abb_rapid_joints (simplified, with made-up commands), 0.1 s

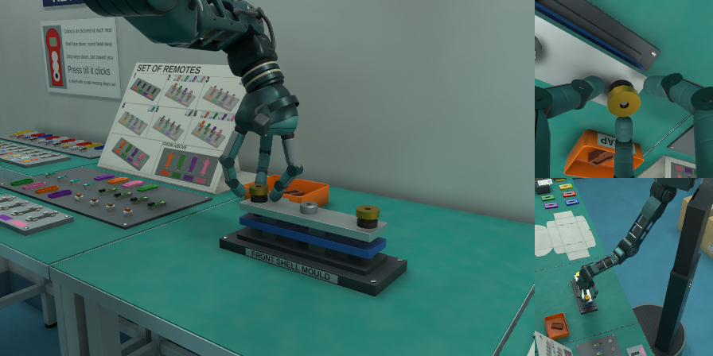R joints -62 29 57 -31 -94 -77, 320 378 97, -11 9 -99, -75 65 14, 43, tips 0 -30 152, 26 15 152, -26 15 152. Torso joints 834. Base. Camera 250 -390 313, 10 96 -25, 99 -11 0
MoveAbsJ [-62.3,29.0,57.4,-31.1,-94.1,-76.9], v10, fine, tool0;
g_MoveTo 43.3;
Set_thumb [0.0,-30.2,152.0];
Set_index [25.9,15.0,152.1];
Set_middle [-25.7,14.8,151.9];
Set_torso [833.8];
Set_base [0.0,0.0,0.0];

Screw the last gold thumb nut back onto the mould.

MoveAbsJ [-62.2,24.7,64.7,-31.1,-82.1,-101.3], v300, fine, tool0;
g_MoveTo 43.2;
Set_thumb [0.0,-30.0,151.9];
Set_index [26.0,14.7,152.2];
Set_middle [-25.7,15.0,151.9];
